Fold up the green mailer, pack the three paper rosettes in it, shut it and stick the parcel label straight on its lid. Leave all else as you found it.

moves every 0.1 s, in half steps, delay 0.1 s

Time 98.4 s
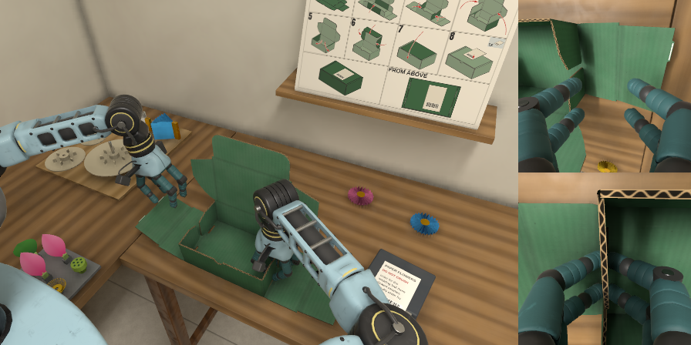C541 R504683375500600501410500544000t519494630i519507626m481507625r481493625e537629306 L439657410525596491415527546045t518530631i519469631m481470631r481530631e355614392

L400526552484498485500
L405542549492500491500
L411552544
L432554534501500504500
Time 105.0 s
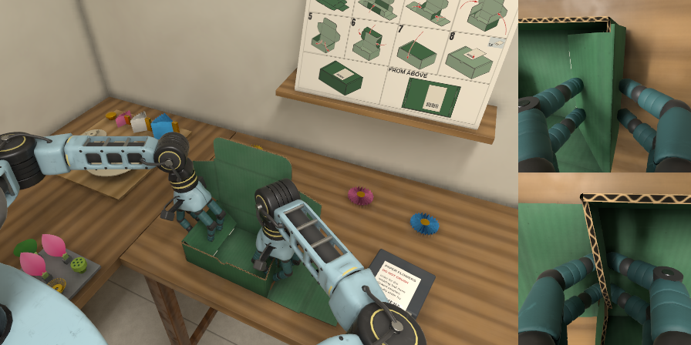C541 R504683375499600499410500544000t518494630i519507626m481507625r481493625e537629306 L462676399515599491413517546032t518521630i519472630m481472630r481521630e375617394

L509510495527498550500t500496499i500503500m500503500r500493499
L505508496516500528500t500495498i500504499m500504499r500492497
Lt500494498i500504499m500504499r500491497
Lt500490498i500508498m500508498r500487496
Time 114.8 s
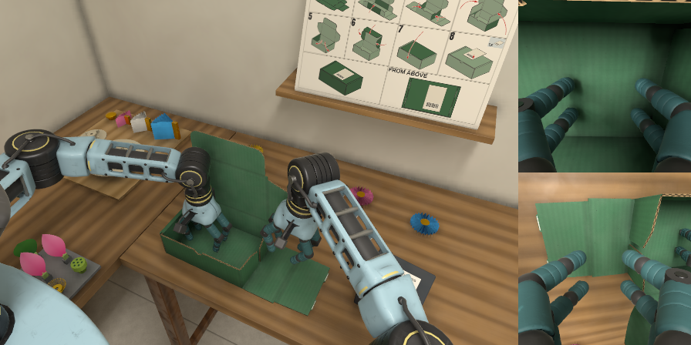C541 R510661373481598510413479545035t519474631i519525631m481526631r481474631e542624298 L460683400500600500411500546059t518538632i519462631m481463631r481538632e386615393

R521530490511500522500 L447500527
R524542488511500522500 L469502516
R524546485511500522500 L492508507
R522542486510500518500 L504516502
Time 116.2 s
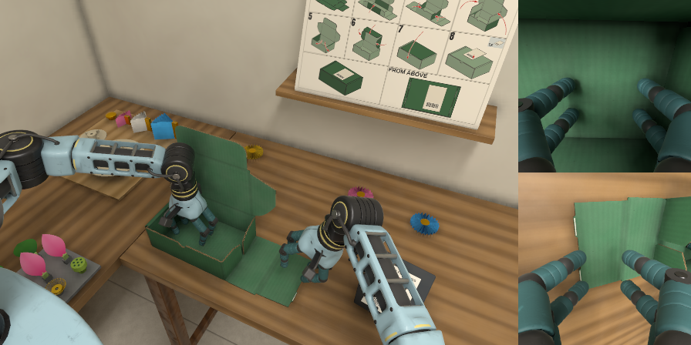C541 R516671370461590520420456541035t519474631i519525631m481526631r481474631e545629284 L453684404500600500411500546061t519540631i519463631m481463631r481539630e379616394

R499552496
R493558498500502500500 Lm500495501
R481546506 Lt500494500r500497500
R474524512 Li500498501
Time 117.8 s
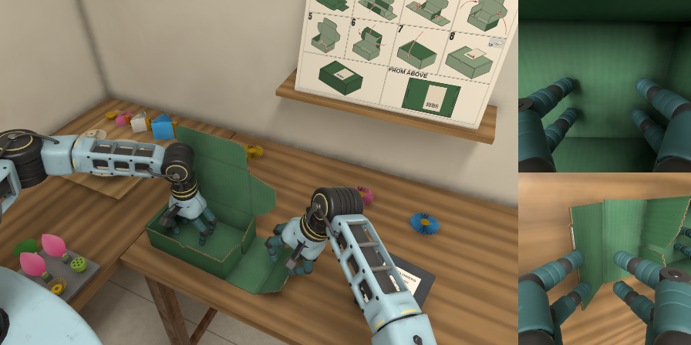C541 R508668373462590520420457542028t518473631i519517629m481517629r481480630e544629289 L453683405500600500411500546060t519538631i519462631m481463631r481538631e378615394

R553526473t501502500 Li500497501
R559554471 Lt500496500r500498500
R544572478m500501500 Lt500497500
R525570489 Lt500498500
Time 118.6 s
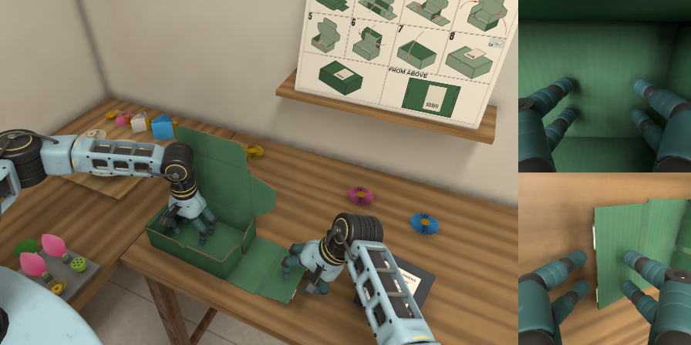C541 R517680368461590521421456542034t519475631i519525631m481525631r481475631e545631281 L453683405500600500411501546057t519535631i519462632m481461632r481537631e378615394

Lm500496500
Lt500501501r500499501
Lm500496500
Lt500501500
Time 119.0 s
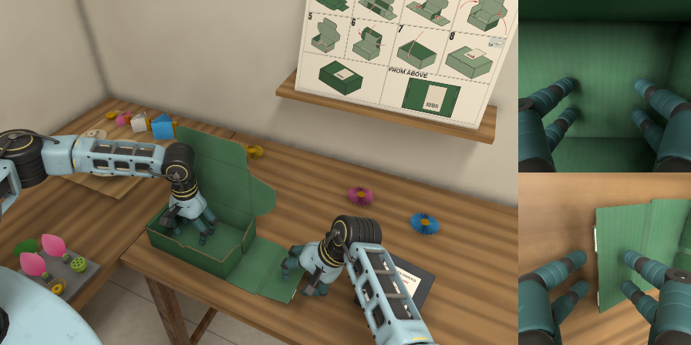C541 R517681368461590521421456542034t519475631i519525631m481525631r481475631e545631281 L453683404500600500411500546057t519536631i519463631m481462631r481538631e379615394

R494502505 Lt500501500
R488504510
R485504510 Lt500502500i500495500r500498500
R485502510501500504500
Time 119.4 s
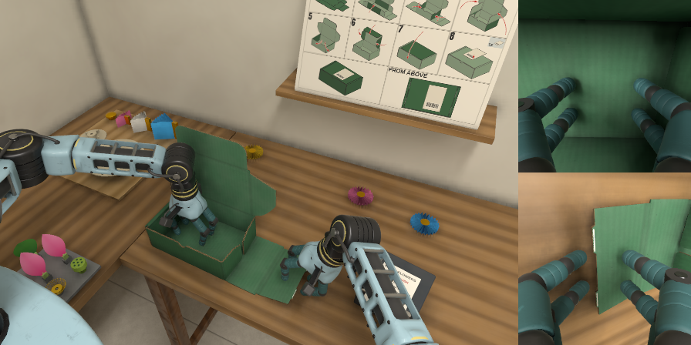C541 R516681369461590521421456542034t519475631i519525631m481525631r481475631e545631282 L453683404500600500411500546057t519537631i519463631m481462631r481538631e379615394

R488498508
R489492509502500506500 Li500494501
R491486508502500506500t499500500 Lt500503501
R491480508502500506500
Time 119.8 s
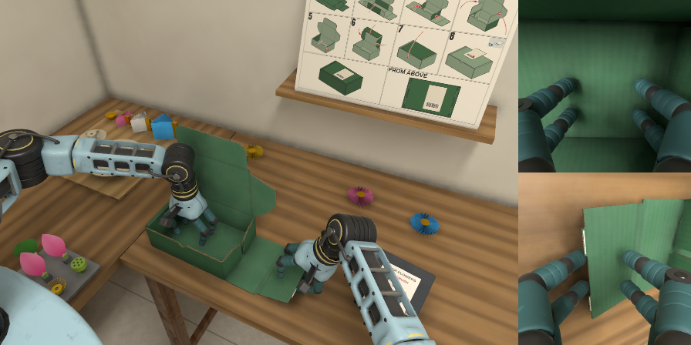C541 R514681370460589521422454542034t519475631i519525631m481525631r481475631e544632283 L453683404500600500411500546057t519537631i519463631m481462631r481538631e379615394

R490480506504500507500
R487480509505500509500
R481486511505500509500 Lt500504501i500493501
R475490514506500510500t501500500
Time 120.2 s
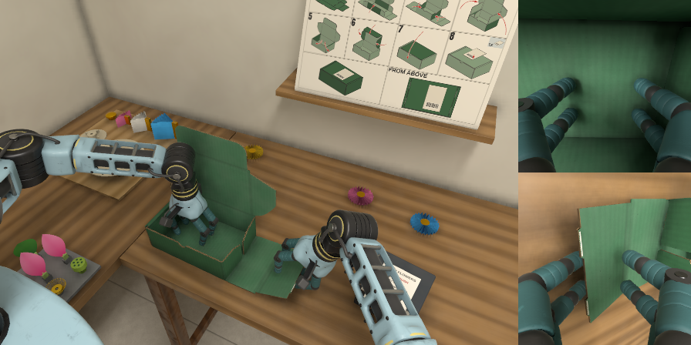C541 R512678371456587523424450541034t518475631i519525631m481525631r481475631e544632283 L453683404500600500411500546057t519537631i519463631m481462631r481538631e379615394

R470492518508500512500
R469490519507500515500 Li500492501r500497500
R464476520507500515500 Lt500505500
R464458520507500515500
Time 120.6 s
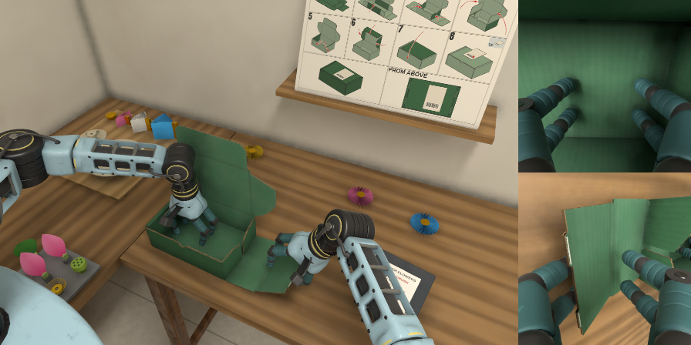C541 R508676374450583527427444539035t519475631i519525631m481525631r481474631e544633284 L453683404500600500411500546057t519537631i519463631m481462631r481539631e379615394

R460446521509500516500t500500501
R457440524509500516500 Li500491501m500495501
R452444528507500515500 Lt500505501
R449450530506500513500
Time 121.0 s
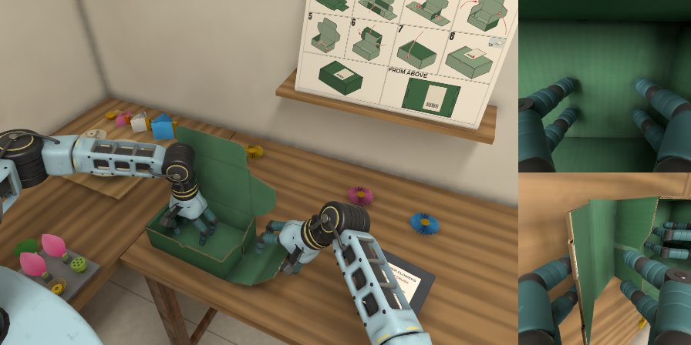C541 R501668377443577531433436536036t519473632i519525631m481525631r481473631e544633285 L453683404500600500411500546057t519537631i519463631m481462631r481539631e379615394

R448458529t499501499 Lt500506501i500490501r500496501
R456462525501500502500t499502499
R484462509494500490500r500502499
R519456492489500478500
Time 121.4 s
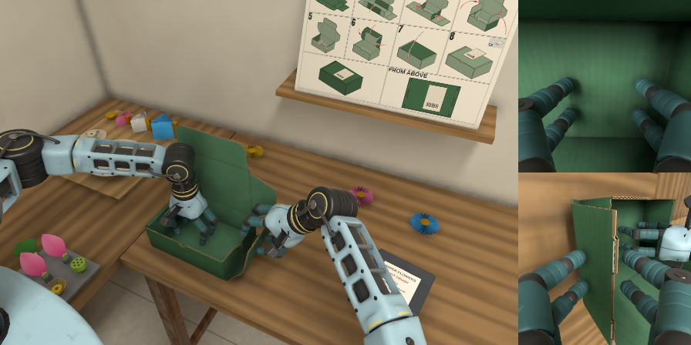C541 R493660381440573532436431534035t518474631i519525631m481525631r481474631e542633291 L453683404500600500411500546059t519538631i519462631m481461631r481538631e379615394

R541454481484500469500
R549454477483500467500r500501500 Lt500499500i500501500m500501500r500496500
R556472473485500473500 Lt500493499i500511499m500510499r500489499
R566496467489500481500 Lt500487498i500520497m500519497r500481497
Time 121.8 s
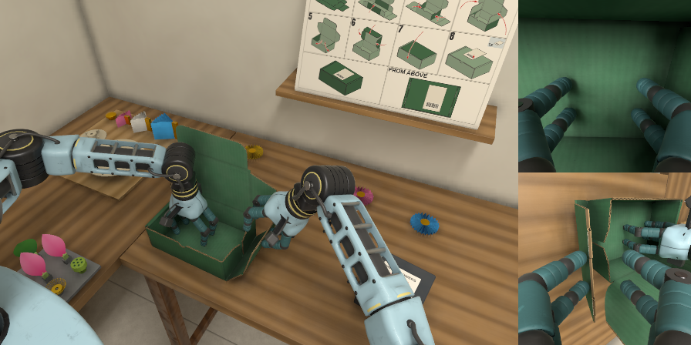C541 R498652379451583527427444539034t518475631i519525631m481525631r481475631e543627293 L453683404500600500411500546064t519540631i519460632m481460631r481538631e379615394

R577518461491500487500t501500500r500499500 Lt500485498i500523496m500522496r500478496
R580530458492500488500 Lt500489499i500519498m500517498r500483498
R578538459494500490500t500499500 Lt500497500i500509500m500504500r500495500
R574546460495500491500 Lt500500501i500500501m500494502r500507502
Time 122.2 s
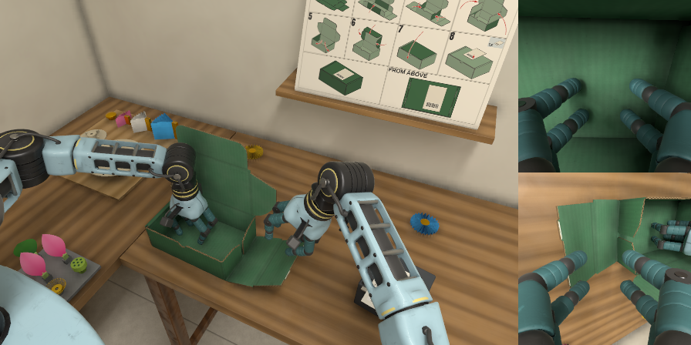C541 R510653373459589522422453542034t519475631i519525631m481525631r481475631e545624288 L453684405500600500411500546044t519532630i519472629m481478629r481522629e379615394

R569554464495500491500 Lt500501501i500497502m500490502r500510502
R564562467492500488500 Lt500502501i500495502m500489502r500511502
R549560474493500485500 Lt500503501i500493502m500488502r500511502
R534552481491500484500 Lt500503501m500489502r500510502
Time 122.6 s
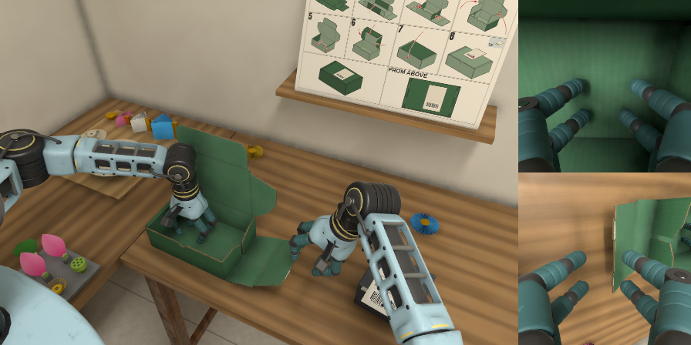C541 R522662366464591520420459543035t518474631i519525631m481525631r481474631e546624281 L453684405499600500411499546043t519533630i519473629m481476629r481524629e379615394

R519534492494500487500 Li500492501r500510501
R507518496495500491500 Lt500504501i500491501m500490501
Lr500510501
R498502501
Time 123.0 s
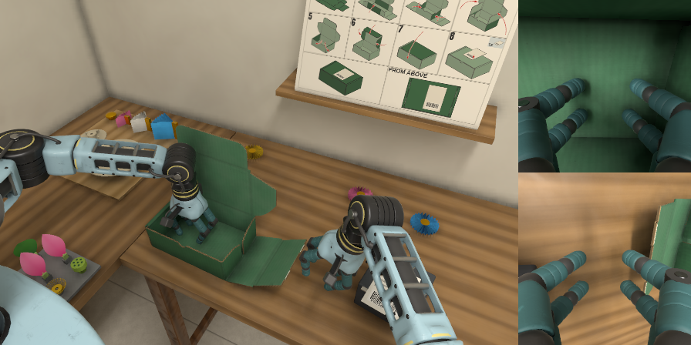C541 R527669363471594516417467544035t518474631i519525631m481525631r481474631e546625279 L453684405500600500411500546043t519532630i519472629m481473629r481529630e379615394

Li500492502m500491502
hold
R493508504505500512500t500495500i500506500m500506500r500495500 Lt500505501
R477526510520500538500
R462548517531502558500
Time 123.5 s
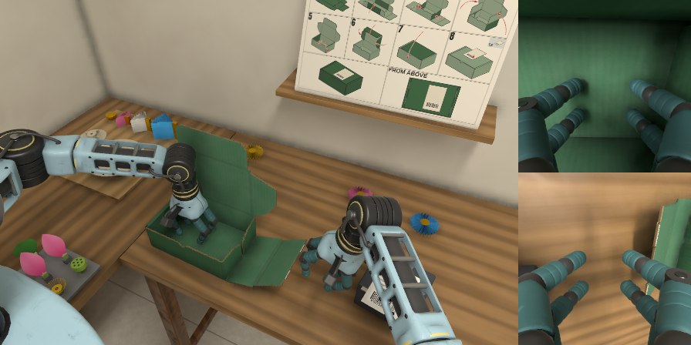C541 R527669363470594516417466544036t518473631i519526631m481526631r481474631e546625279 L453684405500600500411500546045t519532630i519471630m481471630r481531630e379615394

R454564523531502558500
R452564528524502543500
R445542531 Lr500505501
R441514532506502510500
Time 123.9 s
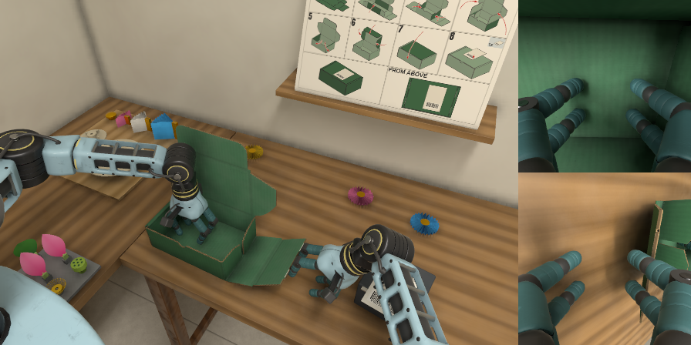C541 R520678367444578529432437537045t518469631i519531631m481531631r481470631e545631275 L453684405500600500411500546045t519533630i519471630m481471630r481532630e379615394

R447484530505502506500e499502517
R453470525505500509500t500499500
R457460524506500510500
R457460524506500510500
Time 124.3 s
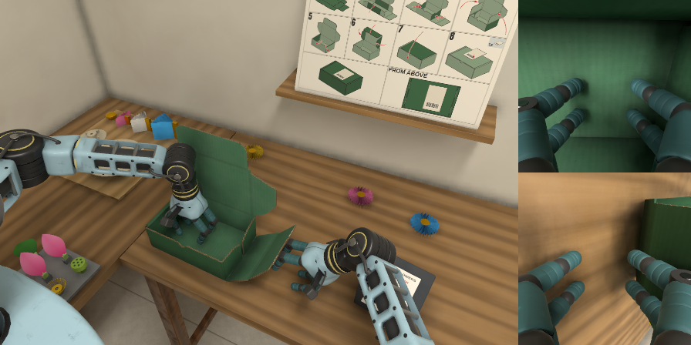C541 R511678372440573533436431535045t518469631i519531631m481531631r481470631e545633278 L453684405500600500411500546045t519533630i519471630m481471630r481532630e379615394

R456464525506500510500
R454470526506500510500
R451478526506500510500i500501500
R450486527505500509500
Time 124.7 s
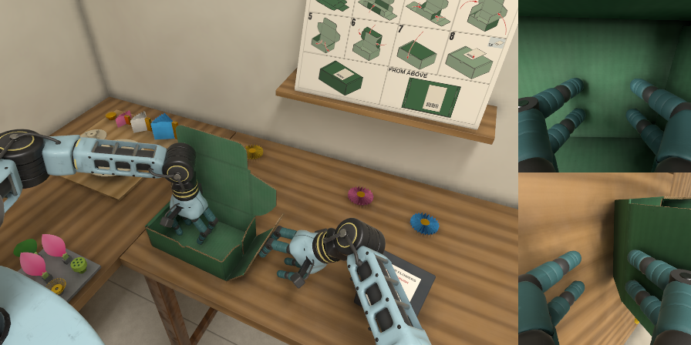C541 R504671375435568535440426532045t518469631i519531631m481531631r481470631e544633280 L453684405500600500411500546045t519533630i519471630m481471630r481532630e379615394

R447492530
R445496531
R447496530
R451498526
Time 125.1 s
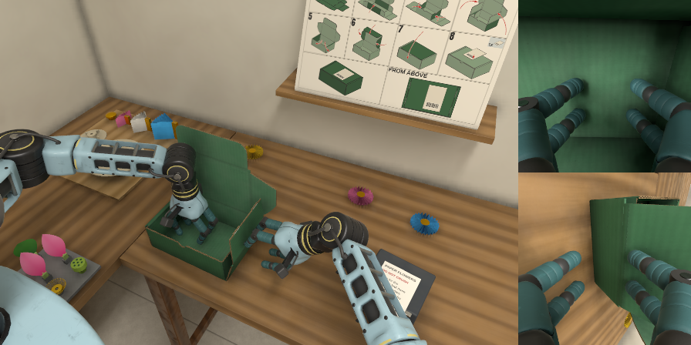C541 R495669380433564537443423530045t518469631i519531631m481531631r481470631e543635285 L453684405500600500411500546045t519533630i519471630m481471630r481532630e379615394

R462502520
R470508515
R478516511i500503501
R482526510
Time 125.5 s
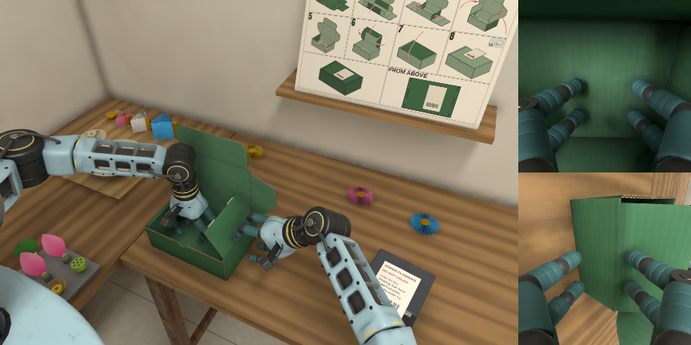C541 R489669383433564537444423530043t518469631i519529630m481529631r481470631e542636289 L453684404500600500411500546045t519533630i519472630m481471630r481532630e379615394

R485532507i500505501
R491532505i500505501
R494526502i500503501
hold
